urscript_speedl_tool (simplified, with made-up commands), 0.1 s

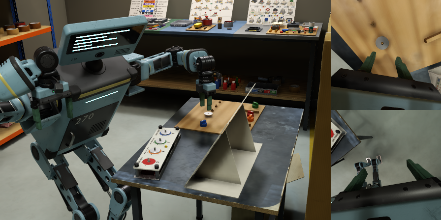R -388 512 1224, -1 100 0, -67 -1 -74, 109. L 165 704 1790, 0 100 -1, 42 -1 -91, 54. Base. Camera 776, -1 37 93, 100 4 0

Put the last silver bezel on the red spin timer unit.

right: speedl(in_tool([0.000, 0.000, 0.000, 0.00, 0.00, 0.00]), a=5)
right: rq_move(2)
left: speedl(in_tool([0.057, -0.035, 0.024, 0.00, 0.00, 0.00]), a=5)
left: rq_move(130)
set_base([0.000, 0.000, 0.00])
